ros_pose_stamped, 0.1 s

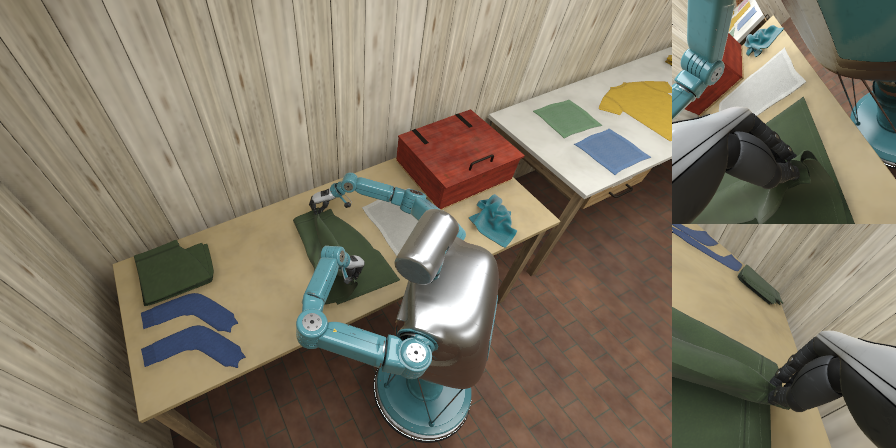R 669 -365 873, 24 11 -97, 89 38 26, 1, tips 14 36 125, 22 51 126, 2 53 127. L 383 -63 930, 7 12 -99, 47 87 14, 0, tips 14 -37 125, 21 -52 126, 4 -52 126. Base. Camera 96 699 2299, 26 -56 -78, -93 -37 -4
right_pose: {position: {x: 0.6688, y: -0.3653, z: 0.8727}, orientation: {x: 0.547, y: 0.827, z: 0.112, w: 0.070}}
right_gripper: {position: 0.0009}
right_thumb: {thumb_x: 0.0140, thumb_y: 0.0360, thumb_z: 0.1255}
right_index: {index_x: 0.0216, index_y: 0.0511, index_z: 0.1257}
right_middle: {middle_x: 0.0017, middle_y: 0.0526, middle_z: 0.1270}
left_pose: {position: {x: 0.3834, y: -0.0634, z: 0.9296}, orientation: {x: 0.247, y: 0.966, z: 0.070, w: 0.020}}
left_gripper: {position: 0.0000}
left_thumb: {thumb_x: 0.0140, thumb_y: -0.0369, thumb_z: 0.1250}
left_index: {index_x: 0.0212, index_y: -0.0515, index_z: 0.1260}
left_middle: {middle_x: 0.0041, middle_y: -0.0516, middle_z: 0.1256}
base: {forward: 0.0000, left: 0.0000, turn_left: 0.000}

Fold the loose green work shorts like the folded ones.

right_pose: {position: {x: 0.6675, y: -0.3684, z: 0.8692}, orientation: {x: 0.542, y: 0.821, z: 0.151, w: 0.097}}
right_gripper: {position: 0.0000}
right_thumb: {thumb_x: 0.0199, thumb_y: 0.0787, thumb_z: 0.1025}
right_index: {index_x: 0.0186, index_y: 0.0255, index_z: 0.1116}
right_middle: {middle_x: 0.0057, middle_y: 0.0345, middle_z: 0.1170}
left_pose: {position: {x: 0.3757, y: -0.0736, z: 0.9248}, orientation: {x: 0.251, y: 0.963, z: 0.091, w: 0.025}}
left_thumb: {thumb_x: 0.0202, thumb_y: -0.0771, thumb_z: 0.1035}
left_index: {index_x: 0.0184, index_y: -0.0234, index_z: 0.1113}
left_middle: {middle_x: 0.0051, middle_y: -0.0380, middle_z: 0.1179}
base: {forward: 0.0001, left: 0.0001, turn_left: 0.000}
